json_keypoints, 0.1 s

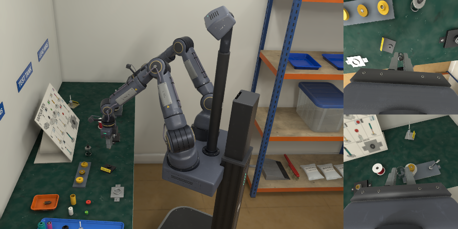R 665 -226 195, 70 27 -66, 36 -93 0, 24. L 455 198 114, 0 0 -100, 29 -96 0, 14. Base. Camera -421 1386 1159, 35 -79 -50, -90 -44 5
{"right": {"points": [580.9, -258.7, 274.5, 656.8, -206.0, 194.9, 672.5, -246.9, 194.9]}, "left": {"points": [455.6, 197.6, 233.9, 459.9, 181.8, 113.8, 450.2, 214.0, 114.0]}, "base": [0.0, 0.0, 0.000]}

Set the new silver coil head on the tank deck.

{"right": {"points": [581.0, -259.2, 274.4, 657.9, -209.0, 194.8, 671.6, -244.7, 194.7]}, "left": {"points": [482.2, 150.1, 239.8, 483.3, 140.8, 119.8, 480.2, 160.5, 119.9]}}
